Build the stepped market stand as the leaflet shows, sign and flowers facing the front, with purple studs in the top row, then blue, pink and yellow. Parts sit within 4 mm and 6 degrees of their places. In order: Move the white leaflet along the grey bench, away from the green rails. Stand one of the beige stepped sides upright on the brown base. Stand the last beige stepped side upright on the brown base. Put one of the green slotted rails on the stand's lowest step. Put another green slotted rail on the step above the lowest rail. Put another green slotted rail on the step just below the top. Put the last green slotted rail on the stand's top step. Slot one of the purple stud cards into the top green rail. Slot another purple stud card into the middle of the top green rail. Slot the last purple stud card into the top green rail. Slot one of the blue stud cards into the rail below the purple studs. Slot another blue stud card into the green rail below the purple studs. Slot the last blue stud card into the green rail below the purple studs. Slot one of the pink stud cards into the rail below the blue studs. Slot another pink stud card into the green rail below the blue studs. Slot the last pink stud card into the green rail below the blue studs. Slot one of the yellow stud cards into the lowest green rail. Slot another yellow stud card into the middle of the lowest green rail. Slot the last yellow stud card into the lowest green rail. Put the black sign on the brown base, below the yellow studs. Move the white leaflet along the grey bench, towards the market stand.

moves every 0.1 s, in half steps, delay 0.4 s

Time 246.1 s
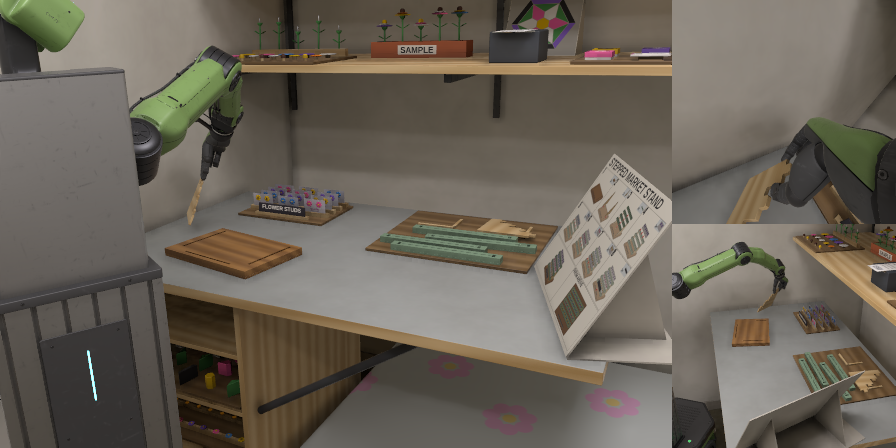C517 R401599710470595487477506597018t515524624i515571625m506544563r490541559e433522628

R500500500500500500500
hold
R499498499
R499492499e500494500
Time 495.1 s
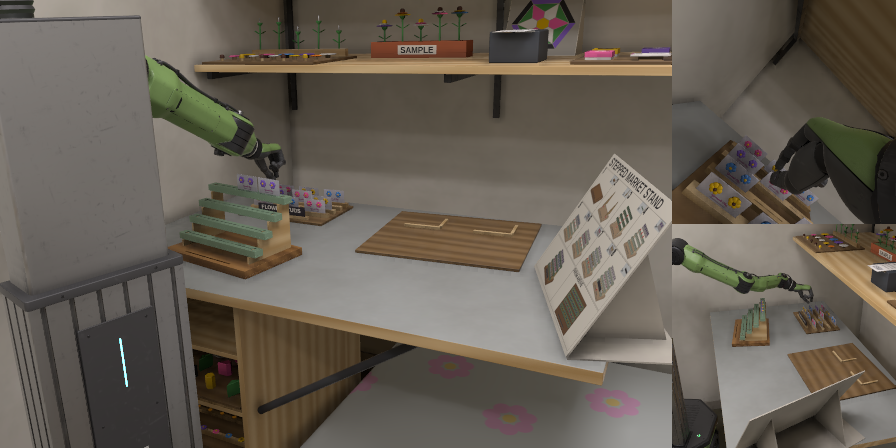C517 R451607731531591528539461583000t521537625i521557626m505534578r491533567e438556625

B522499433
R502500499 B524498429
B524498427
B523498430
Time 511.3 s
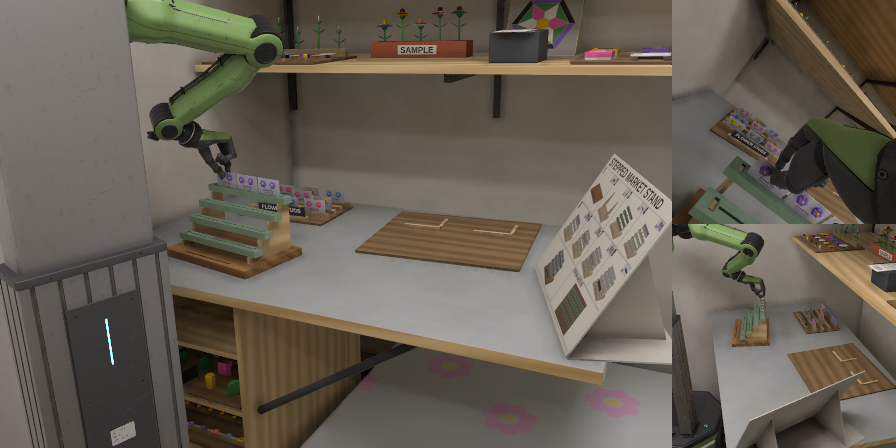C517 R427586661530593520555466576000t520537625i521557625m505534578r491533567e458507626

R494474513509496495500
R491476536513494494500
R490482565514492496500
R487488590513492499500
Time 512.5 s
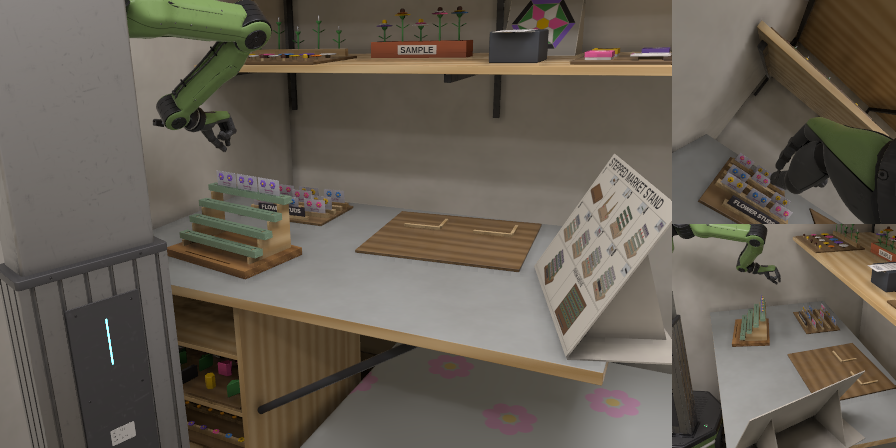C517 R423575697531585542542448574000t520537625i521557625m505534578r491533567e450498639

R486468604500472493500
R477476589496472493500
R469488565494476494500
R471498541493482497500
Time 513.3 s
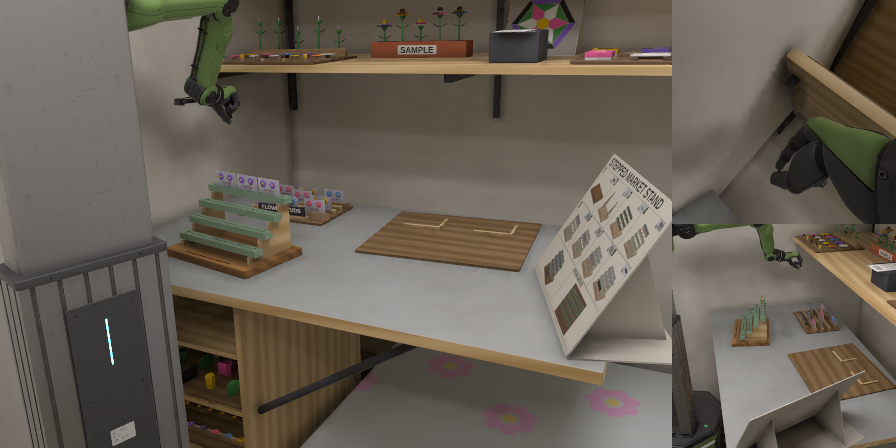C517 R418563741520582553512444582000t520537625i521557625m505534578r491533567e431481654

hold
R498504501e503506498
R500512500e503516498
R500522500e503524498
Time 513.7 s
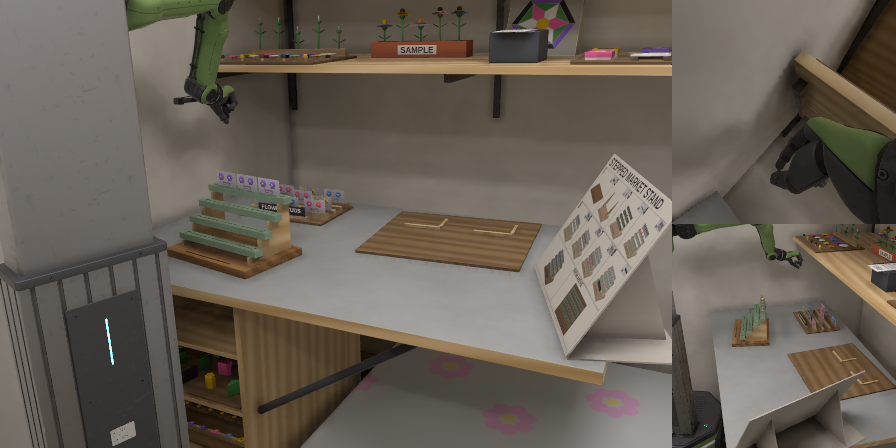C517 R417563742519583552510445583000t520537625i521557625m505534578r491533567e428480656

R500532500e502534499
R500542500e498540501
R499550498e491542505
R497552499e484542508
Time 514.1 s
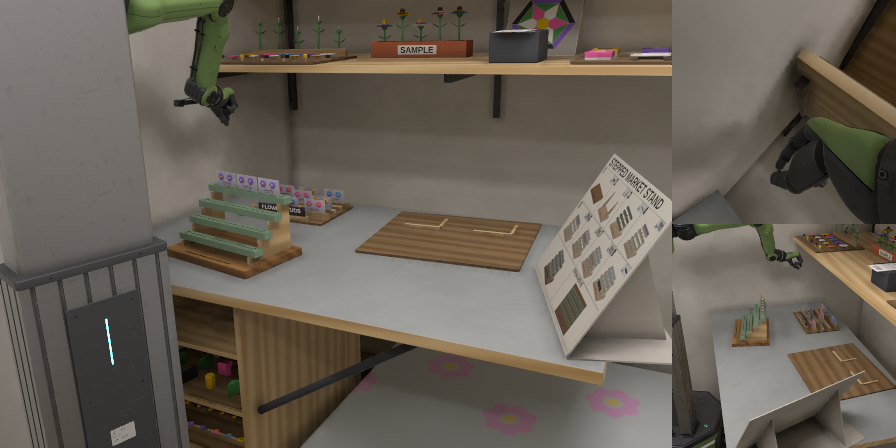C517 R417565742519583552510445583000t520537625i521557625m505534578r491533567e428481656

R500546500e493542504
R500540500e502542499
R500542500e500542500
R500544500e498542501
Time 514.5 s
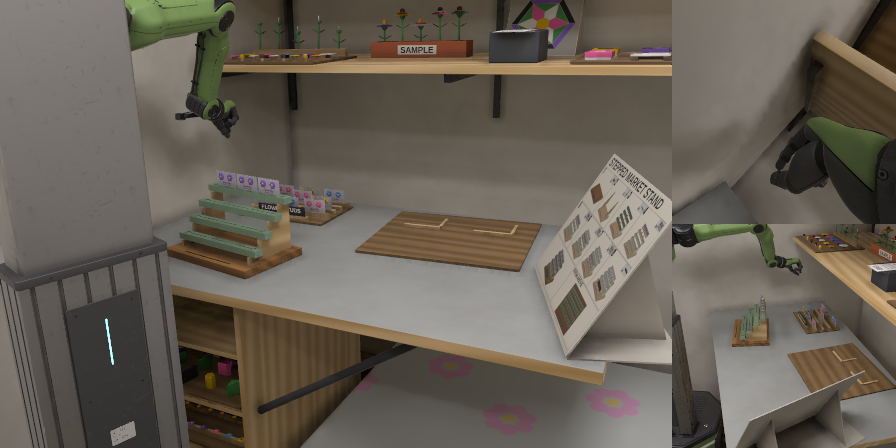C517 R416575742519583552510445583000t520537625i521557625m505534578r491533567e427490657

R500544500e500542500
R499540498e505542497
R499540498e503542498
R500542500e500542500
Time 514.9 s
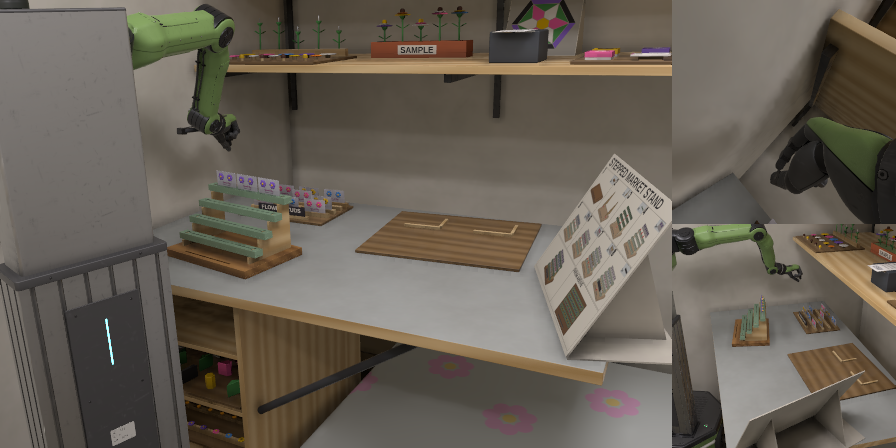C517 R417585742519583552510445583000t520537625i521557625m505534578r491533567e426499657

R500542500e498542501
R498538501e502540499
R499538498e502540499
R499540498e500540500
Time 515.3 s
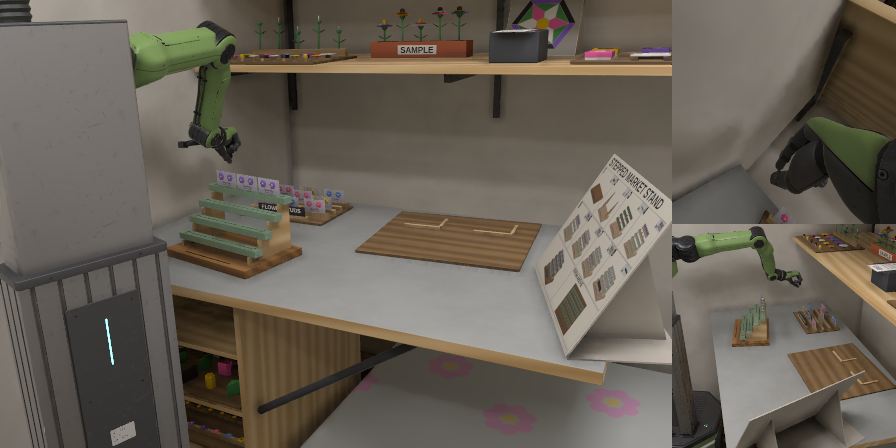C517 R417595742519583552510445583000t520537625i521557625m505534578r491533567e426508657

R500540500e500540500
R500540500e500542500
R500540500e500540500
R500540500e502540499
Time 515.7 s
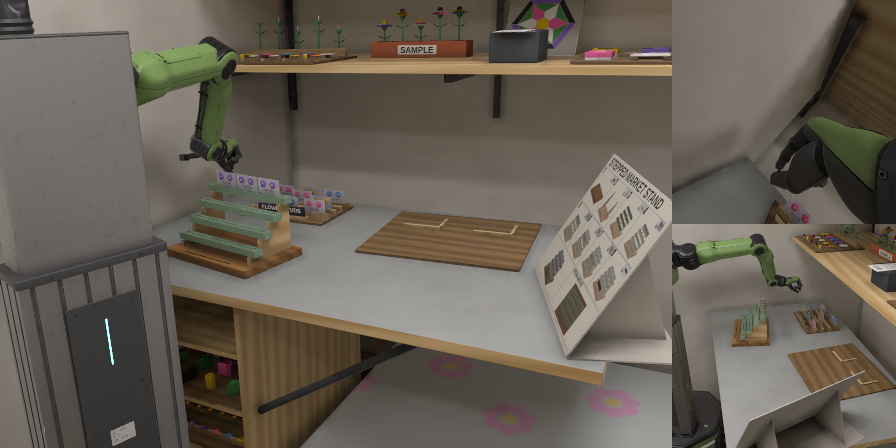C517 R416604742519583552510445583000t520537625i521557625m505534578r491533567e426517657

R500540500e500542500
R500540500e502542499
R500534500e509540495
R499526498e518536491
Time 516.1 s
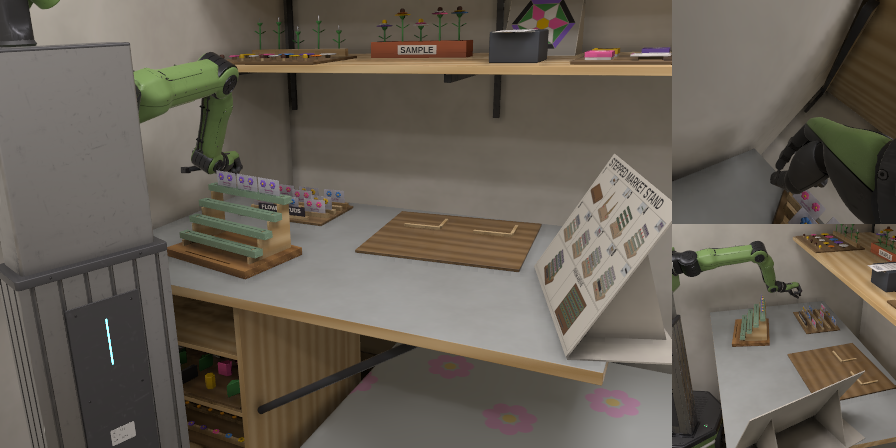C517 R417613742519583552510445583000t520537625i521557625m505534578r491533567e426526657

R499516498e512524493
hold
hold
hold
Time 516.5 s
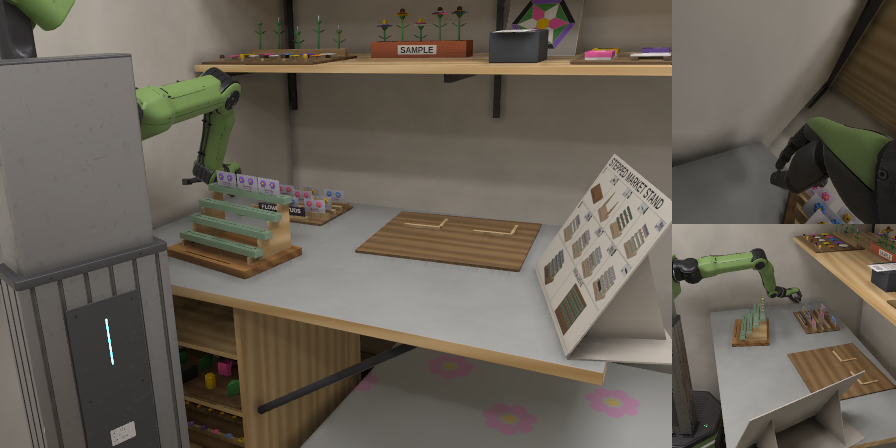C517 R417621742519583552510445583000t520537625i521557625m505534578r491533567e427536657

hold
R502500503
R515492517499500503500
R531482532498502508500
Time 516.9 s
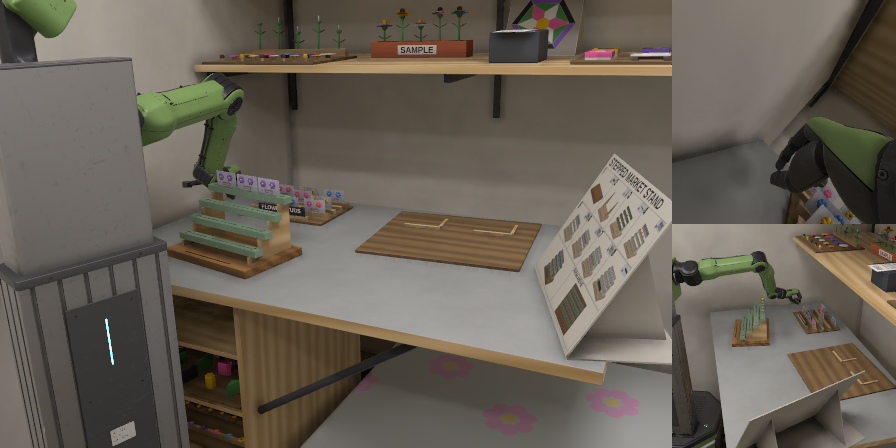C517 R416622742519583552510445583000t520537625i521557625m505534578r491533567e429539656

R550472544498502515500
R569464552497502518500
R588460549496504521500
R605460542495504522500
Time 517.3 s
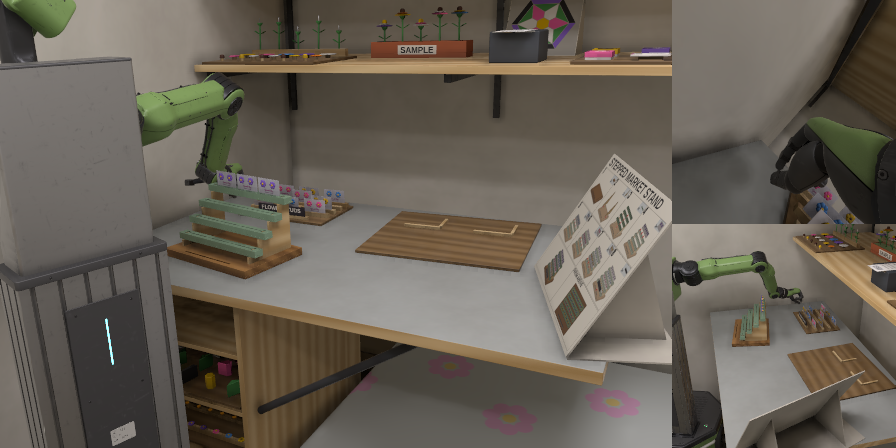C517 R419621745518584552511446583000t520537625i521557625m505534578r491533567e429539656

R615468524492504521500
R620474505491506520500
R621482487492508517500
R617488473489510513500
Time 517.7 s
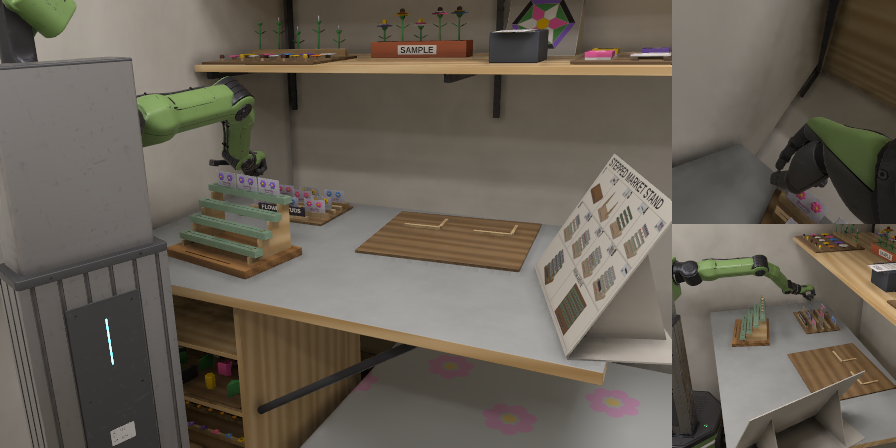C517 R435613755506587549520451585000t520537625i521557625m505534578r491533567e435541652

R614496461487512510500
R610502450485514507500
R606510443485516502500
R598514443486518497500
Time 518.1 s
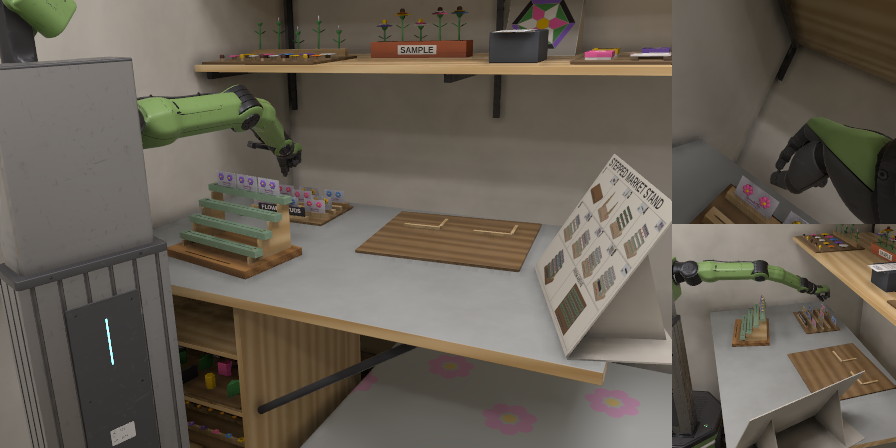C517 R461608755496590543531461587000t520537625i521557625m505534578r491533567e441546648

R578522451489516493500
R553528463492514491500
R527526479498510492500
R510522489500506496500
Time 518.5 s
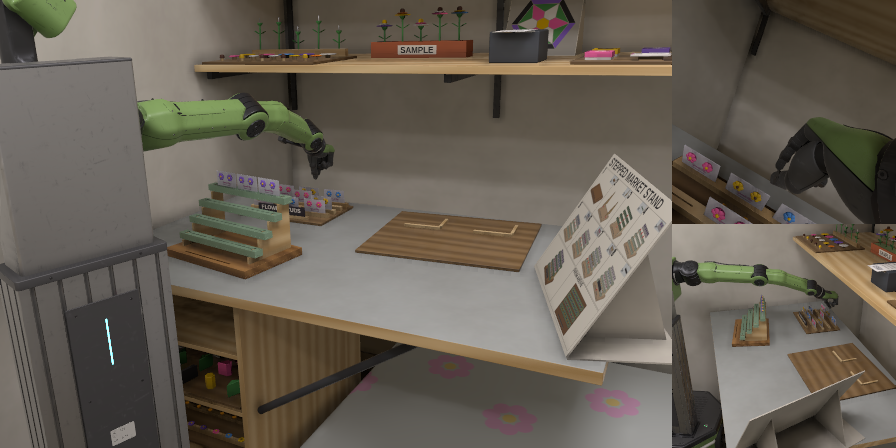C517 R485610744496594533542471586000t520537625i521557625m505534578r491533567e444550646

R502512496501502497500
R499504498
hold
hold
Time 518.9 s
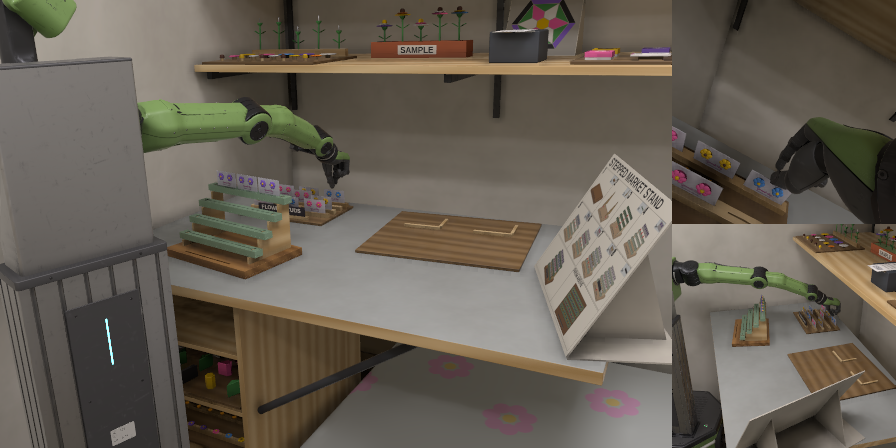C517 R495615737503596529548473584000t520537625i521557625m505534578r491533567e446553644

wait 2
R497508499502502499500
R495518499504502495500
R495520499504500495500
R496516498504500495500
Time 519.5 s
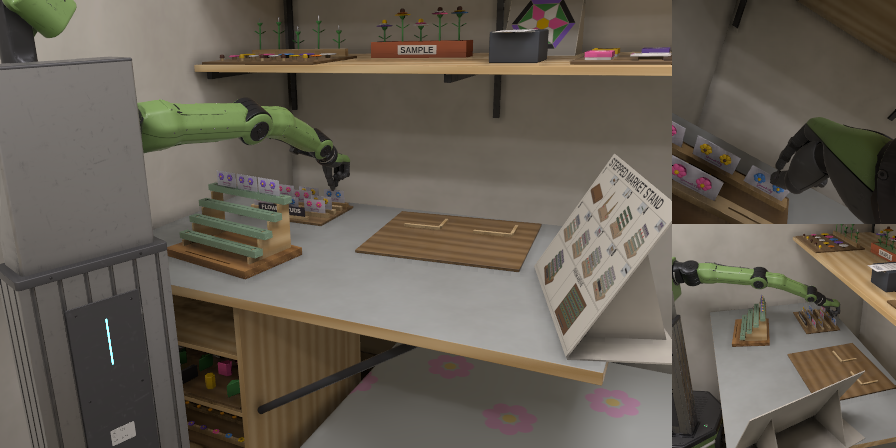C517 R496616736504596529548472583000t520537625i521557625m505534578r491533567e446553643

R498510497
R498506497
hold
hold
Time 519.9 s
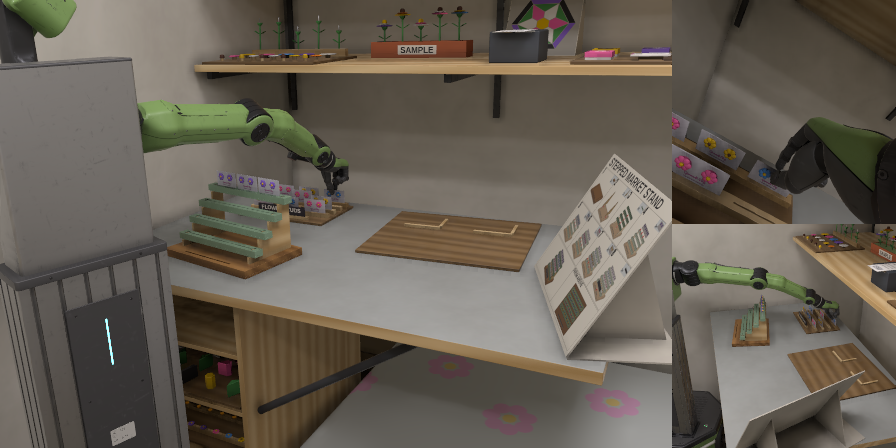C517 R495620736507595532548469582000t520537625i521557625m505534578r491533567e447553643

hold
Rt501509497
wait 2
Rt500505498
Rt500507498i500498500
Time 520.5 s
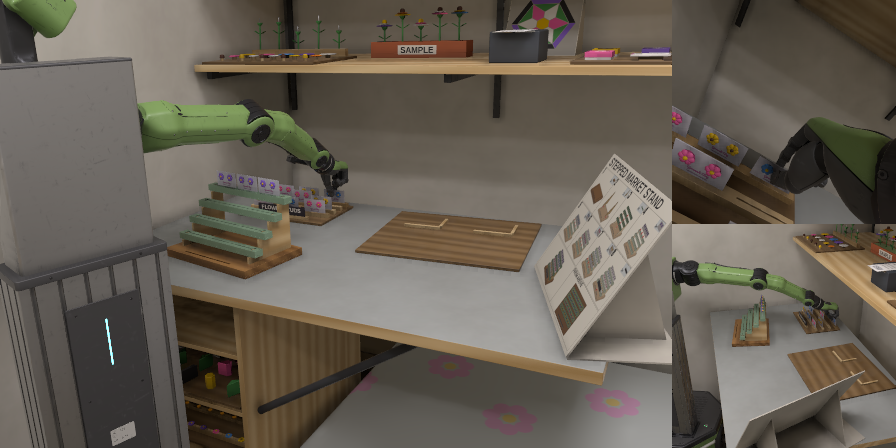C517 R495621736508594532547468582000t520537625i521557625m505534578r491533567e447554642

Rt500508497i500497500
Rt501509497i500495500
Ri500493499
Rt501507497i500492498
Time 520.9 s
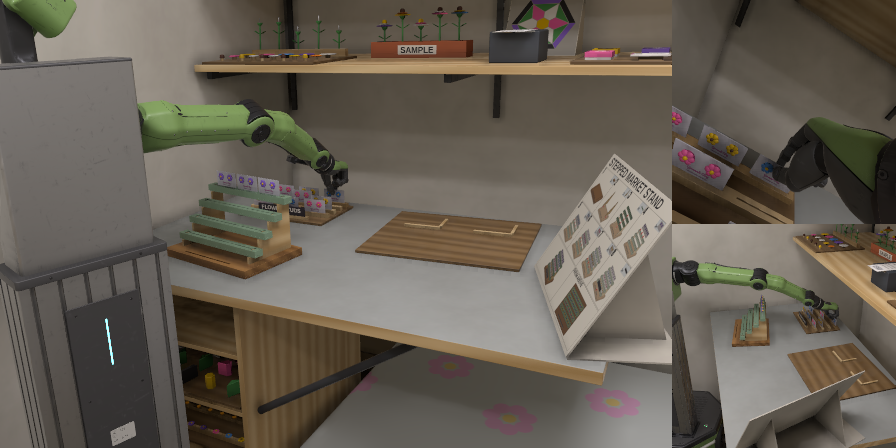C517 R495621736508594532547468582000t521544623i521558625m505534578r491533567e447554642

Rt501505497i500497499
hold
hold
hold
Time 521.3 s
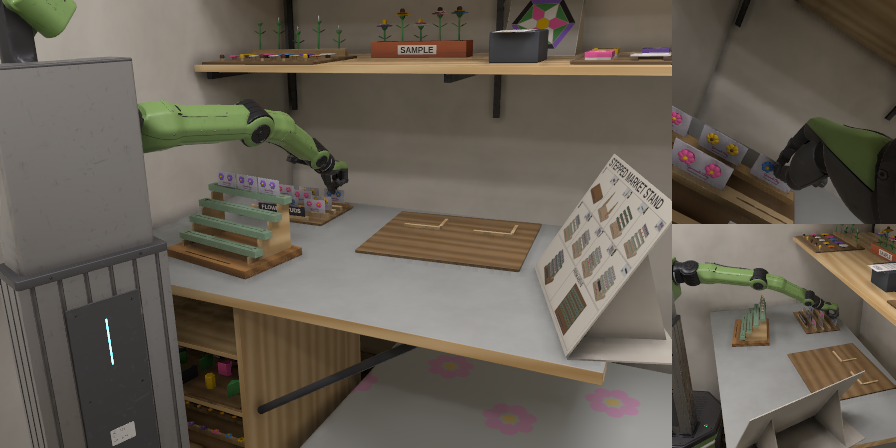C517 R495621736508594532547468582000t521547622i521558627m505534578r491533567e447554642

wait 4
R500494500
R500482500e500482500
R497470499e500470500
R497468499e500468500
R499480498t500498501e502480499
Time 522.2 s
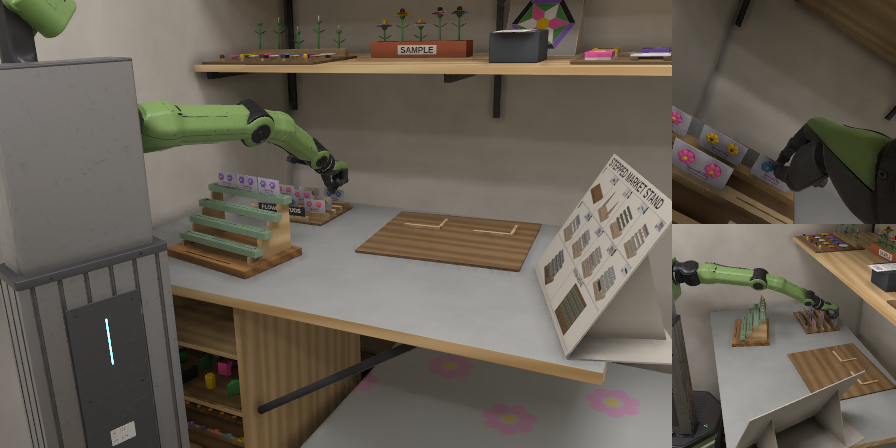C517 R495621736508594532547468582000t521547621i522559627m505534578r491533567e447554642

Rt500497502
Rt499496502
Ri500498499
Rt500501500
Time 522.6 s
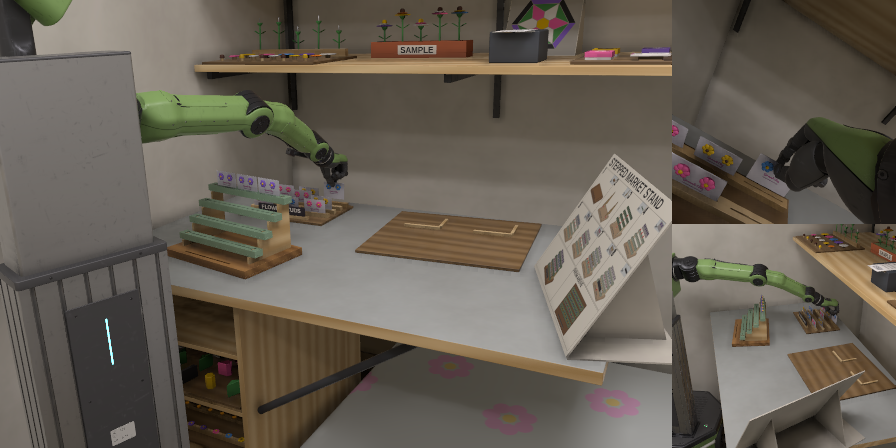C517 R494615736508594532547468582000t521548621i522559627m505534578r491533567e447548642

Rt500504499
R504488502499498498500
R512470504496496498500
R508450514495490491500
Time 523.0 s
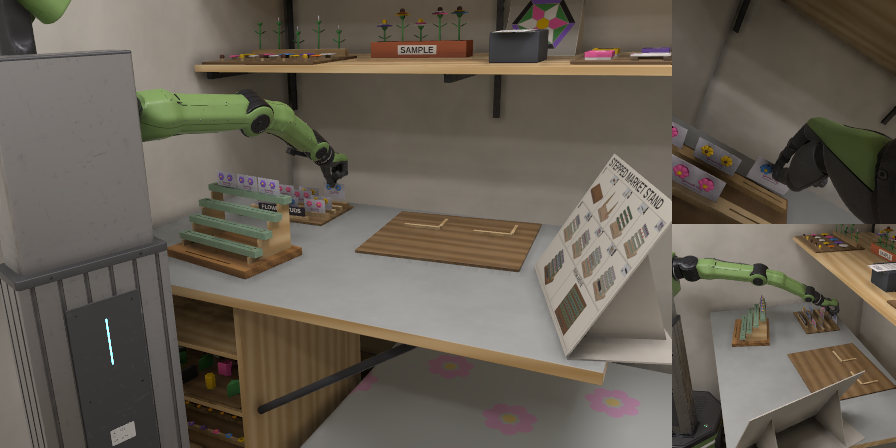C517 R495615736508594532547468582000t521543623i522557626m505534578r491533567e447548642

R494436532494482478500
R463436551496476474500
R428448558496470482500
R403460556497468490500
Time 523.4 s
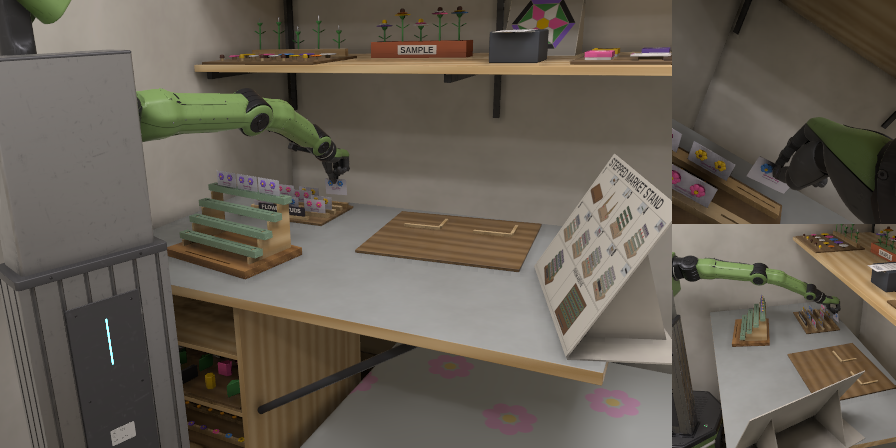C517 R496611736509595531545469584000t521545623i522558626m505534578r491533567e447547643

R393472547497468502500
R387484534498470513500
R384496521501472521500
R394504510503476524500
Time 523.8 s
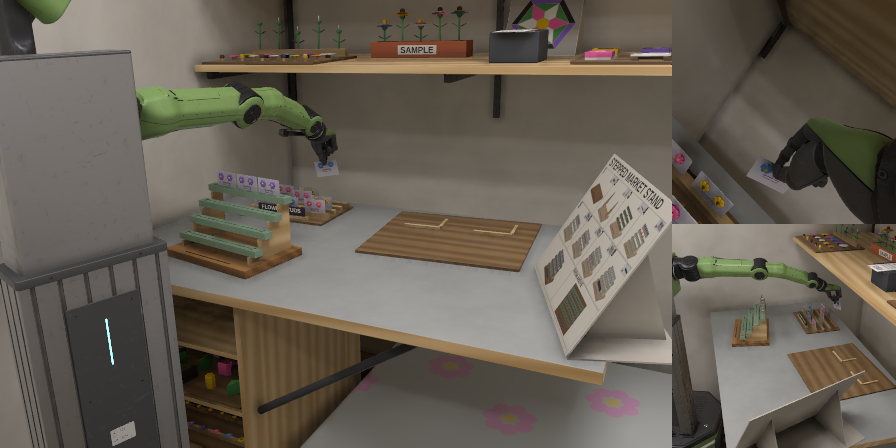C517 R486599747517594530522467592000t521545623i522558626m505534578r491533567e441543648

R416510500503484524500
R443514495504490521500
R465512496504494514500
R480508498502496508500
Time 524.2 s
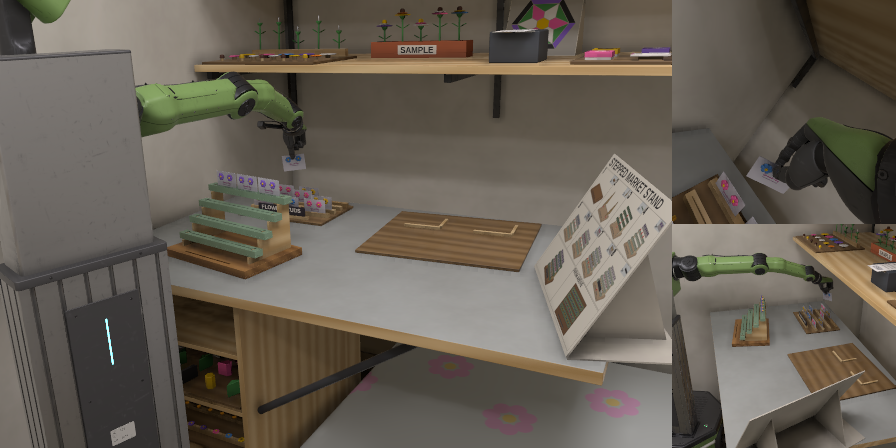C517 R461596754501595531505469595000t521545623i522558626m505534578r491533567e438538651

R492504498500498504500
hold
hold
hold
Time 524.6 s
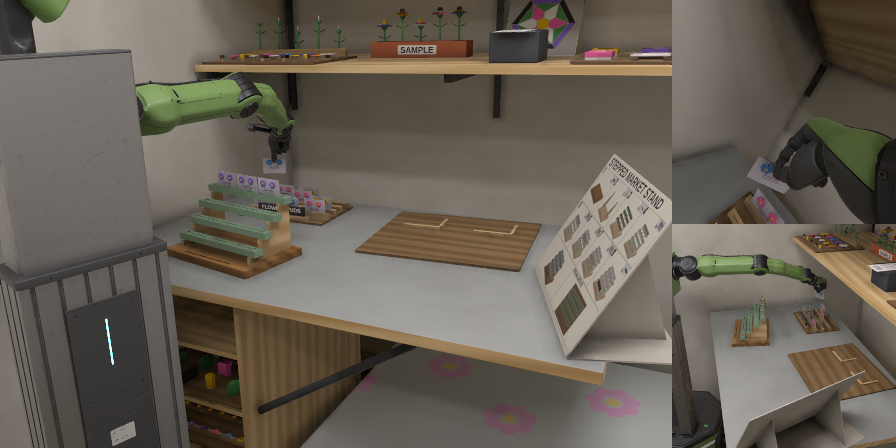C517 R449599754487593533503467594000t521545623i522558626m505534578r491533567e441538648

hold
hold
R502500499
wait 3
B500500496
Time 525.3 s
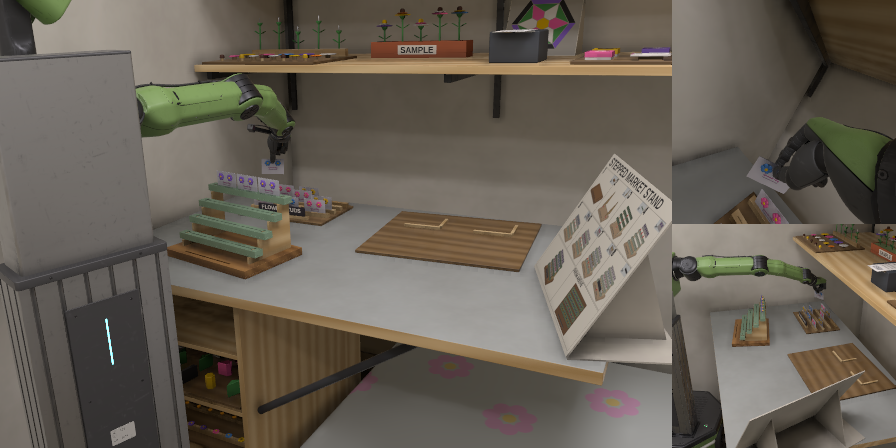C517 R448599754486593533503467594000t521545623i522558626m505534578r491533567e441539648

B500500483
R502500499 B501500464
R505500497 B501500448
R505500497 B501500440
R503498498 B501500439
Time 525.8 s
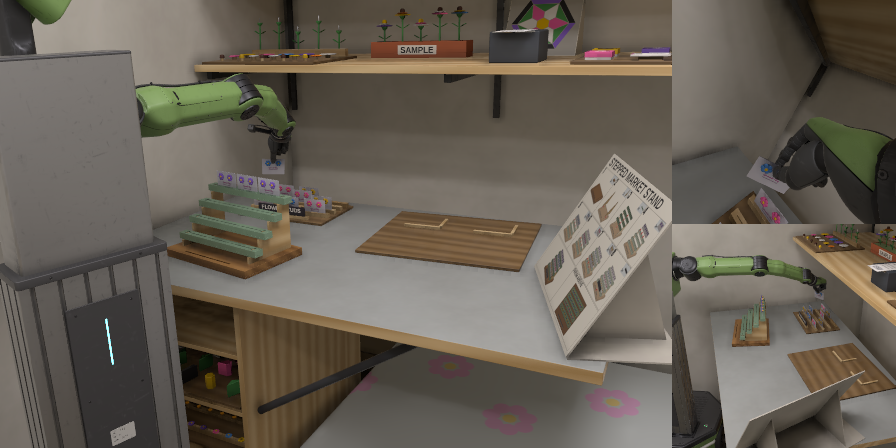C517 R449599754486593533503467594000t521545623i522558626m505534578r491533567e441539648

B502500444
B501500456
R496500501 B501500472
R496500502 B498500491
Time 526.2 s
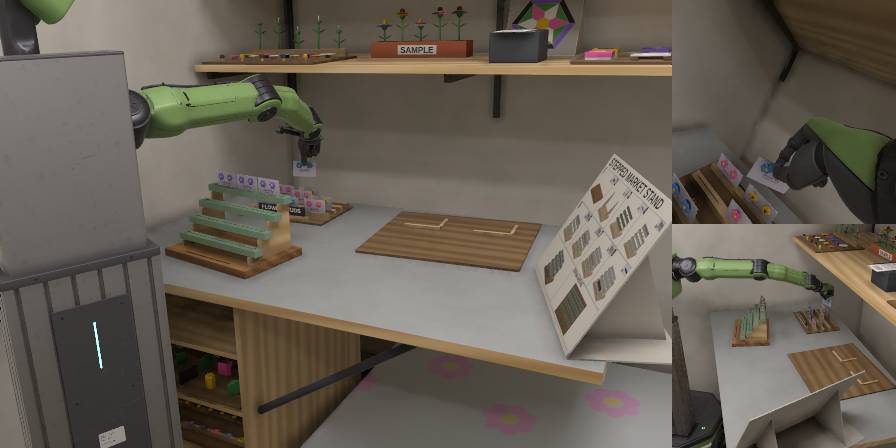C517 R478599740491593535516467593000t521545623i522558626m505534578r491533567e456539637

R493498505 B488500505
B472500515
B460499521
B455499523
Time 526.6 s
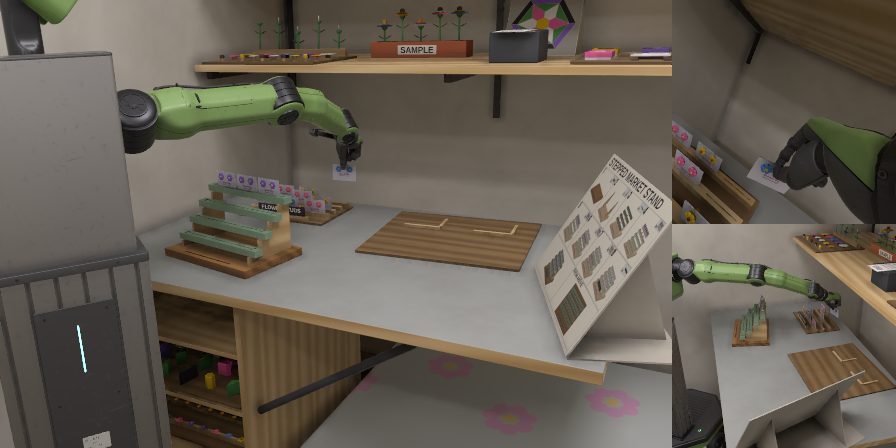C517 R505599723495593536529467590000t521545623i522558626m505534578r491533567e468539624

R500498497 B459499519
R499502501 B470500514
B486500506
B488500495
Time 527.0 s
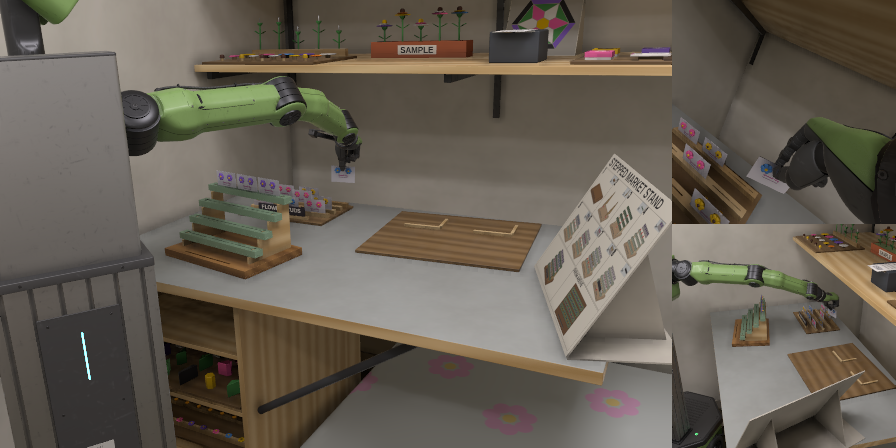C517 R502599720494593536526467591000t521545623i522558626m505534578r491533567e470539619

R496502504 B477500483
B466501476
R509494486 B466501475
B477500484
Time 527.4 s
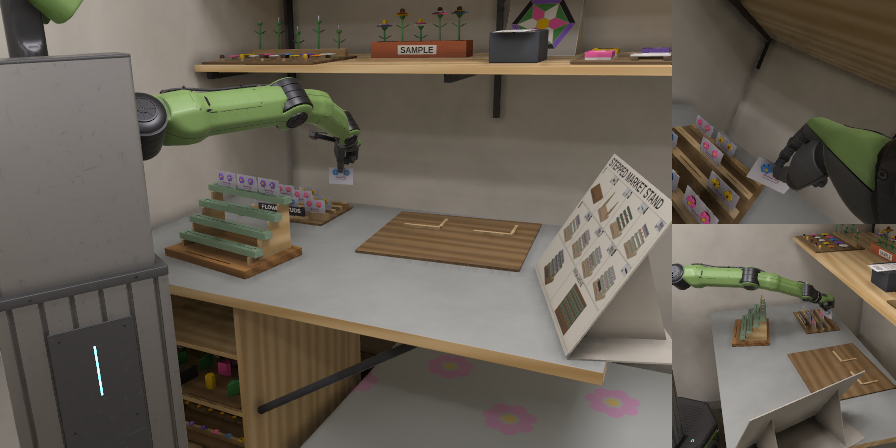C517 R501599713492593536522467592000t521545623i522558626m505534578r491533567e473539611

hold
hold
R493502507
hold
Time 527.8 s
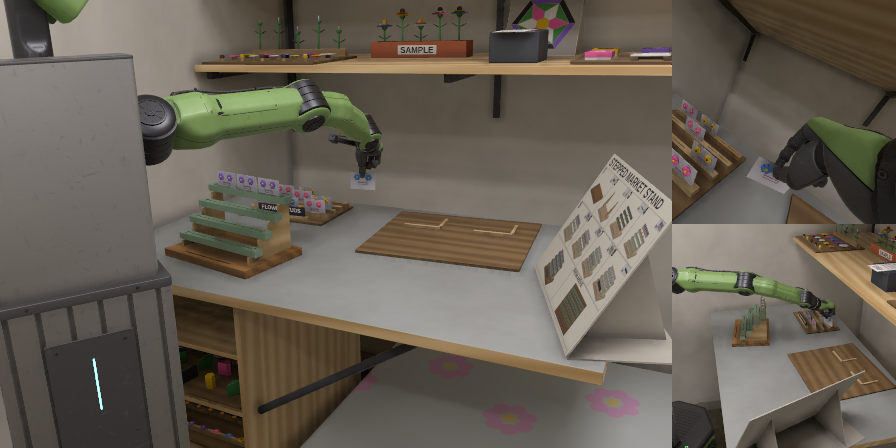C517 R520599694495593536528467590000t521545623i522558626m505534578r491533567e484539595

hold
hold
hold
hold
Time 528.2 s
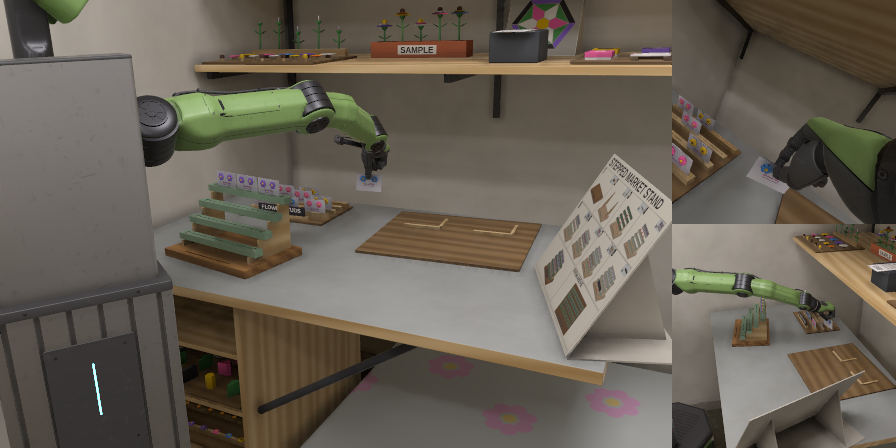C517 R521599693495593536528467590000t521545623i522558626m505534578r491533567e486539592

hold
R486488500497494506500
R466482504495486511500
R439488503494480519500
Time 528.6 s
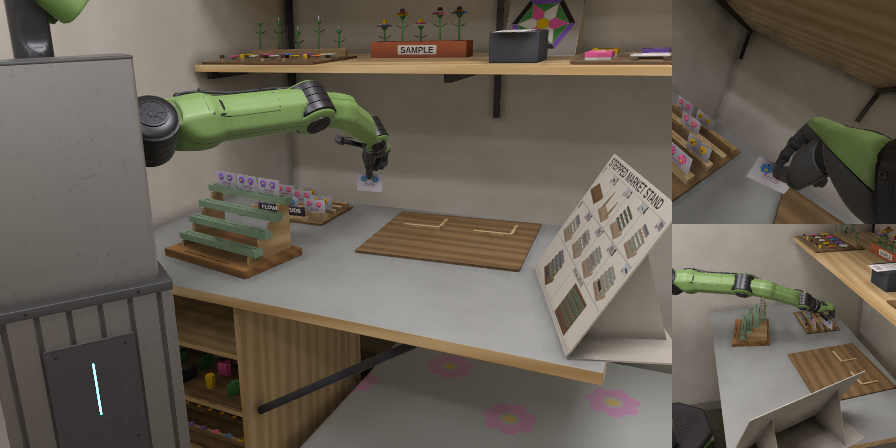C517 R521599692495593536528467590000t521545623i522558626m505534578r491533567e486539592

R415498500492476523500
R398504498492472523500
R387506495492470523500
R381506496495472523500
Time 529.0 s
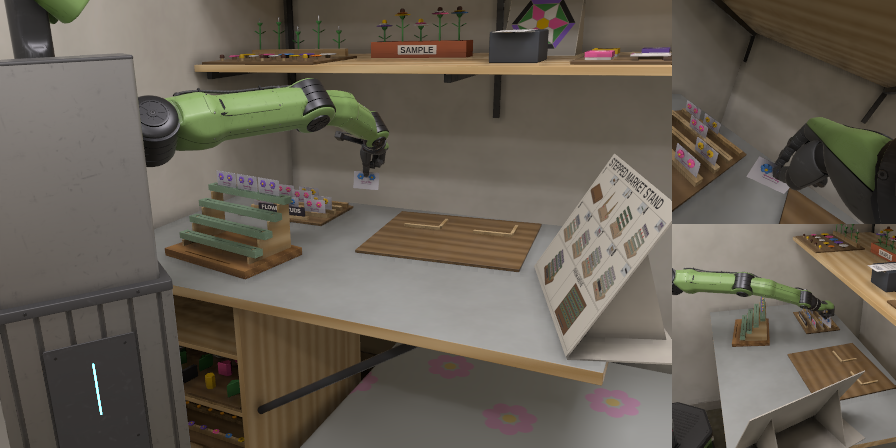C517 R518597692489594534525470592000t521545623i522558626m505534578r491533567e485538593

R381502493495474520500
R379498491496474516500
R379496491498476514500
R381494490500480511500
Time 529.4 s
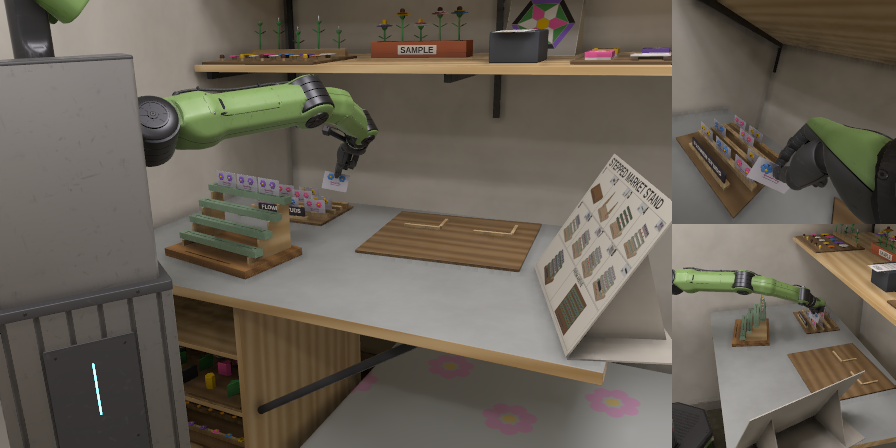C517 R496598692468592524510478597000t521545623i522558626m505534578r491533567e485536593

R382492488502482507500
R391490491501486501500
R406492492501492499500
R429494494503496497500
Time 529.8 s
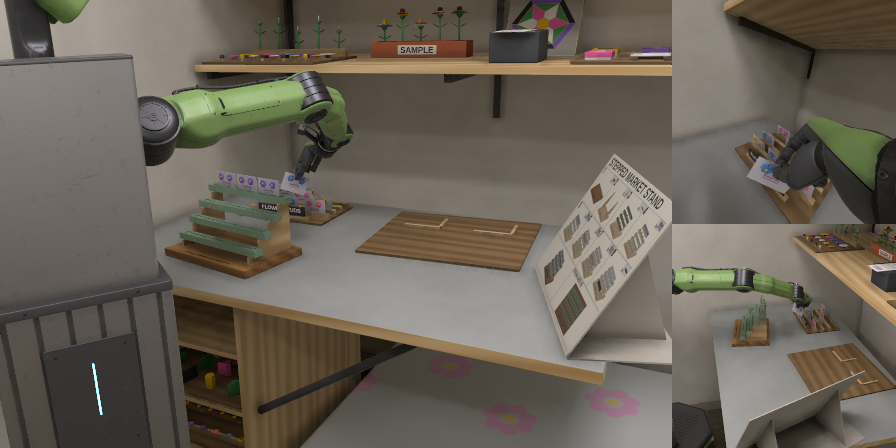C517 R469598690453587514494481598000t521545623i522558626m505534578r491533567e484534594

R452496496
R474496498501500499500
hold
hold
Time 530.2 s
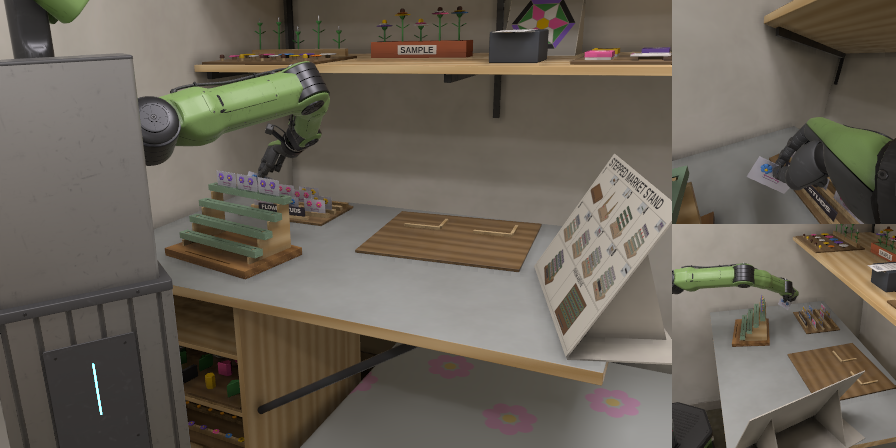C517 R445596688450586509484480597000t521545623i522558626m505534578r491533567e482529595

hold
hold
hold
R500494500e501496499
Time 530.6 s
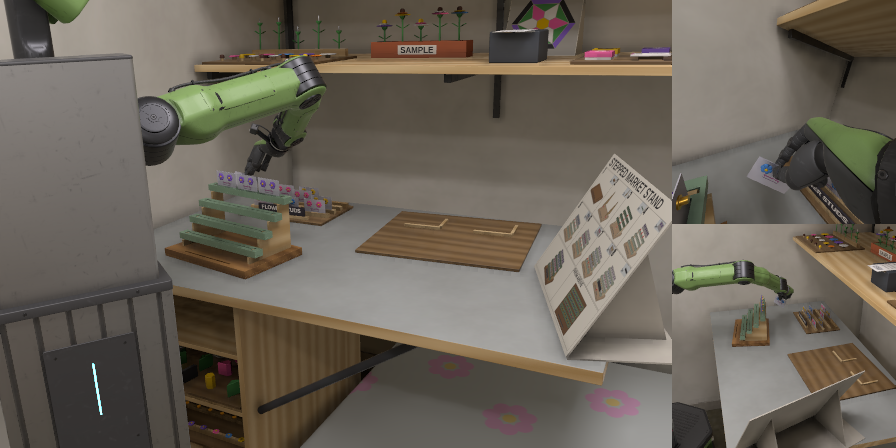C517 R438596687451587510483480596000t521545623i522558626m505534578r491533567e481527596

R500482500e501484499
R500470500e501470499
R499458499e500462500
R500450497e500456500
R500448497e500454500
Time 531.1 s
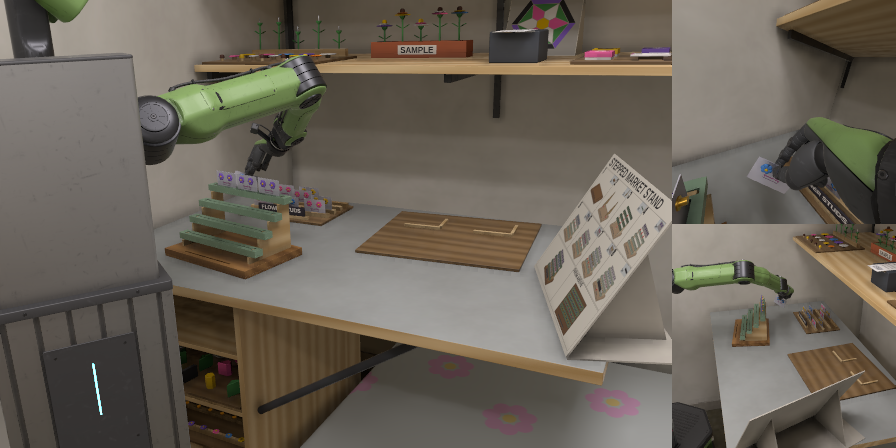C517 R438595687451587510483479596000t521545623i522558626m505534578r491533567e481527596

R500450497e500456500
R500452497e500456500
R500454497e500456500
R500452497e500456500
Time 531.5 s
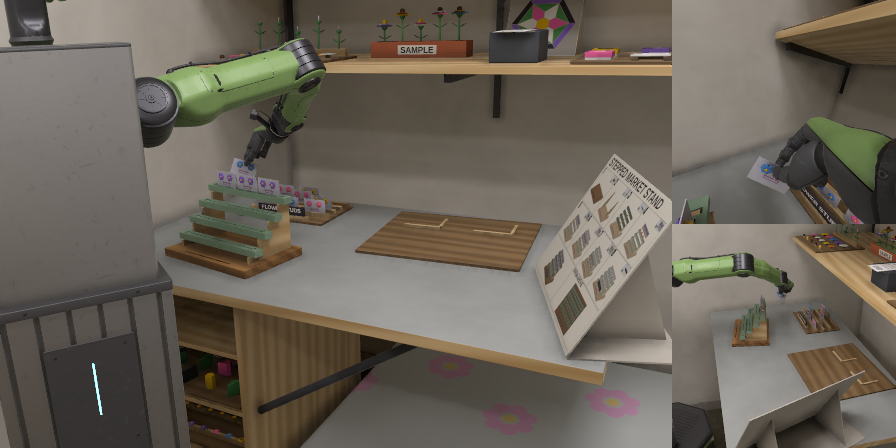C517 R438585688451586510483479596000t521545623i522558626m505534578r491533567e481519596

R500454497e500456500
R500454497e500456500
R500454497e500458500
R500452497e500456500
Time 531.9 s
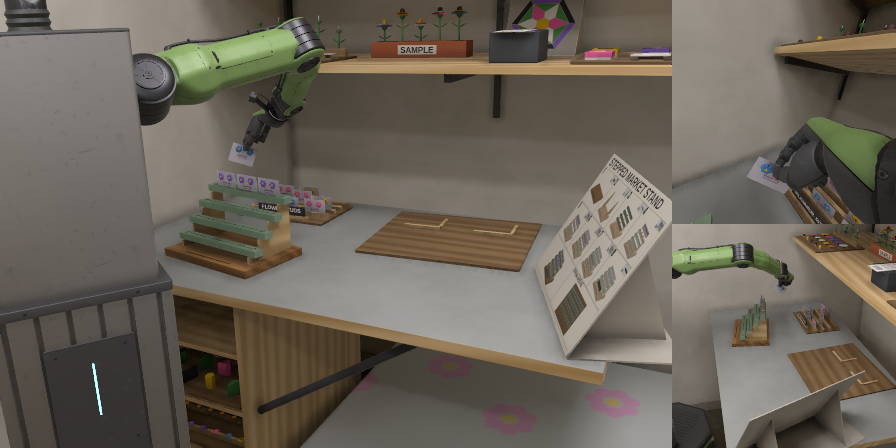C517 R438575688451586510483479596000t521545623i522558626m505534578r491533567e481508596

R500452497e500456500
R500454497e500458500
R500458497e501460499
R500468497e501462499
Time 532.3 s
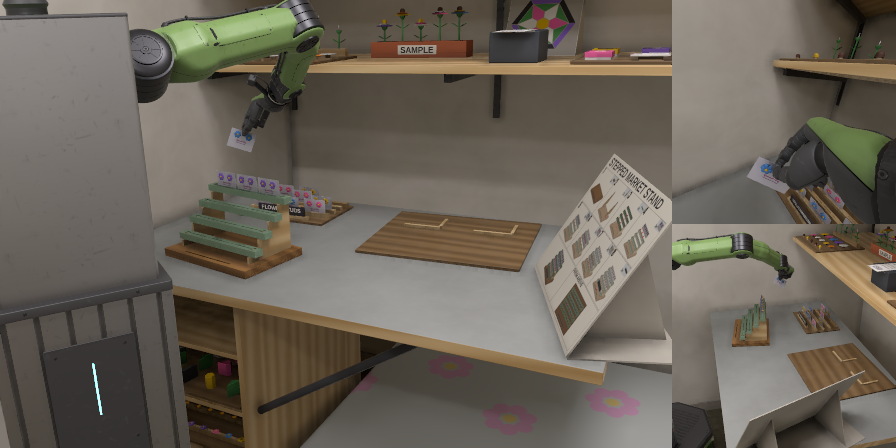C517 R438565688451586510483479596000t521545623i522558626m505534578r491533567e481498596

R500482497e501478499
hold
hold
hold
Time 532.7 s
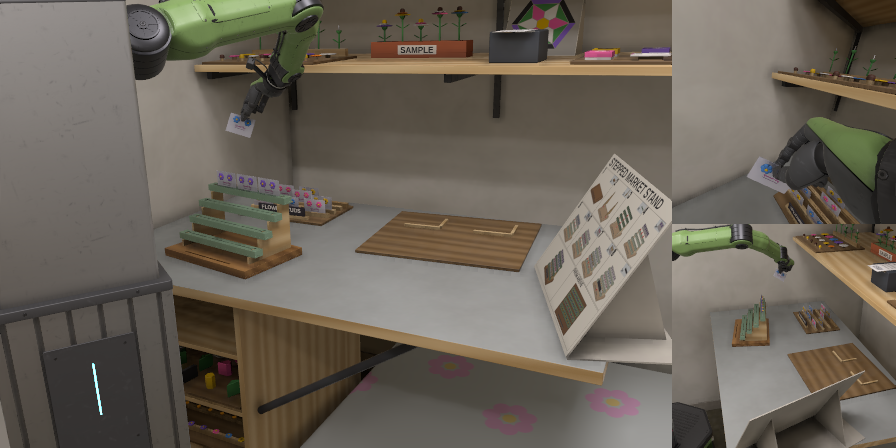C517 R438555688451587510483479596000t521545623i522558626m505534578r491533567e481488596

hold
hold
R485514489500508506500
R472532477500514514500
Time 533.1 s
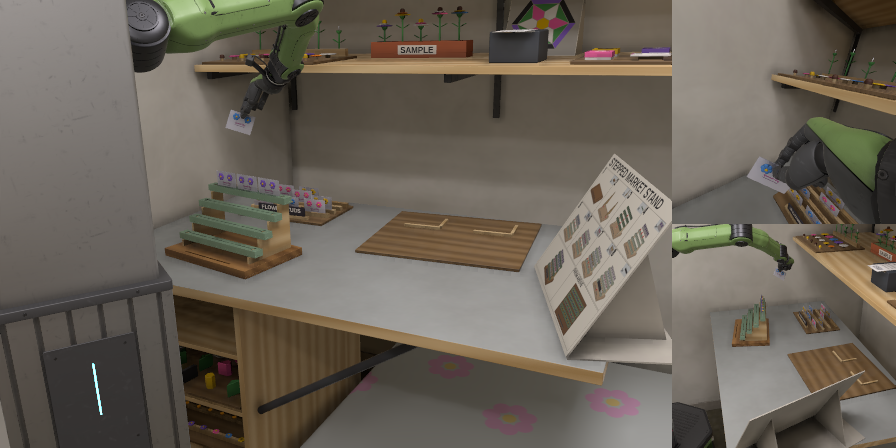C517 R438554687451587510483480596000t521545623i522558626m505534578r491533567e481486596

R458544463501522520500
R446546455499528524500
R436542446499530524500
R434536439499534521500
R441524437499534518500
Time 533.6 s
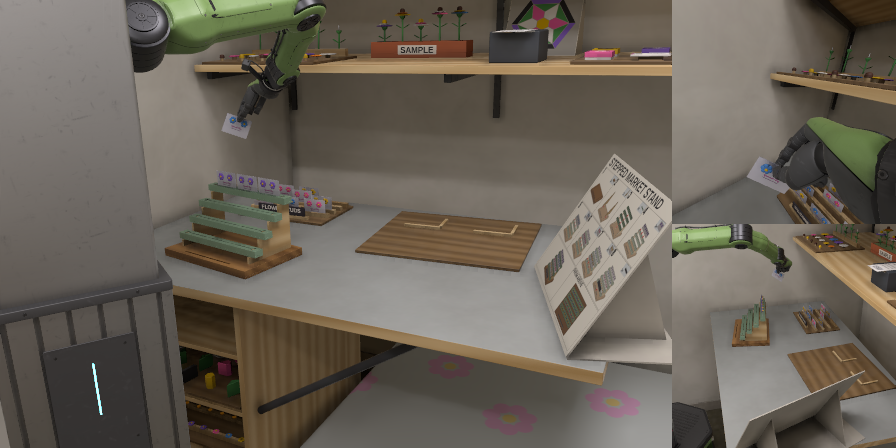C517 R435558685447584513489479597000t521545623i522558626m505534578r491533567e483489594

R453518437498534514500
R468514435496534507500
R482512434494534500500
R499512434494534492500
